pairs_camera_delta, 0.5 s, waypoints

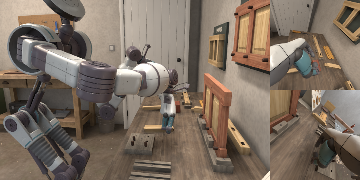R 153 187 926, -2 95 31, -19 30 -93, 11, tips 24 36 133, 26 81 135, 9 54 92. L 185 -96 1349, 71 70 -11, -20 4 -98, 12, tips 24 -35 133, 26 -81 136, 9 -54 93. Base. Camera 466, -2 -98 -22

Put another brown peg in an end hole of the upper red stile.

R: position x=-108 y=+16 z=-50 rotation rx=+2.6 ry=-10.7 rz=+35.0 grip=-1 thumb thumb_x=+0 thumb_y=+0 thumb_z=+0 index index_x=+0 index_y=+0 index_z=+0 middle middle_x=+0 middle_y=+0 middle_z=-1 | L: position x=+0 y=+0 z=+0 grip=-1 thumb thumb_x=+1 thumb_y=+0 thumb_z=+0 index index_x=+0 index_y=+0 index_z=+1 middle middle_x=+0 middle_y=+0 middle_z=-1 | base forward=+0 left=+0 turn_left=+0.0
